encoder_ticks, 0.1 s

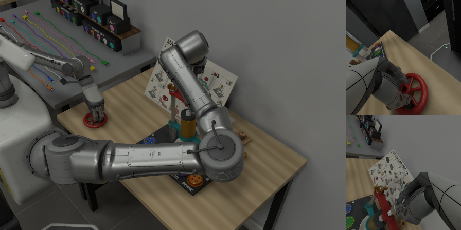R joints 80 71 -53 124 84 -72 41, 603 -168 1124, 0 0 -100, 83 56 0, 8, tips 16 35 133, 25 59 134, 6 61 134, -12 47 60. L joints 33 74 -51 130 94 -54 -43, 436 242 788, 0 0 -100, 8 100 0, 23, tips 15 -31 134, 26 -70 135, 7 -71 135, -11 -47 60. Torso joints 662. Base. Camera -135 -847 1869, 52 53 -67, 73 -68 2
2959,2853,1446,3457,3001,1232,2510,8,16,35,133,25,59,134,6,61,134,-12,47,60,2425,2894,1467,3529,3116,1438,1554,23,15,-31,134,26,-70,135,7,-71,135,-11,-47,60,662,0,0,2048

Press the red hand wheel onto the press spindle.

2960,2855,1447,3458,3003,1231,2510,12,16,32,133,25,62,134,6,64,134,-12,47,60,2423,2894,1467,3529,3116,1439,1552,8,16,-54,127,24,-58,132,6,-62,131,-11,-46,60,663,0,0,2048
